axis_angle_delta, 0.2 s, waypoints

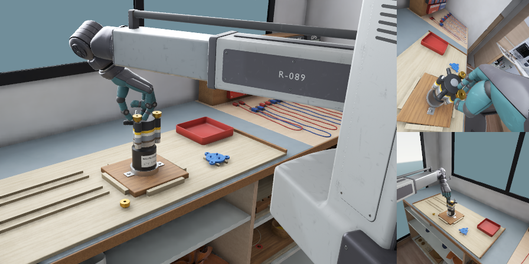R 598 348 203, 0 -1 -100, 10 -99 1, 22, tips 15 28 122, 24 66 123, 6 66 123, -9 31 78, -18 32 70. Base. Camera -399 533 572, 87 -31 -38, -32 -95 3

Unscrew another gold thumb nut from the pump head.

position: 0.0 0.0 0.0; rotation: -0.05 -0.06 1.00 2.3; gripper: 1.5; thumb: 0.0 0.5 -0.1; index: 0.0 -0.4 0.0; middle: 0.0 -0.4 0.0; ring: 0.0 0.0 -0.1; little: 0.0 0.0 0.1
base: 0.0 0.0 -0.1
